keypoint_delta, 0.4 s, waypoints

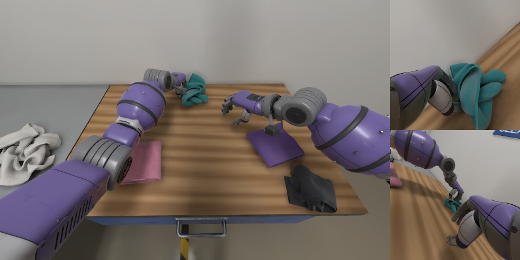R 123 380 378, -22 94 26, -61 -34 71, 34, tips 15 23 124, 21 71 125, 4 72 125, -12 72 122. L -58 430 583, 8 96 28, -27 30 -92, 22, tips 15 -28 124, 21 -65 125, 4 -66 125, -12 -66 121. Base. Head 0 50. Camera 1254, 0 77 64, 100 0 0

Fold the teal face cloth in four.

R500500500503502497497499503t500500500i500501500m500500500r500500500 L501507501498501495500498504t500500500i500499501m500500501r500500500 B500500500 E500499
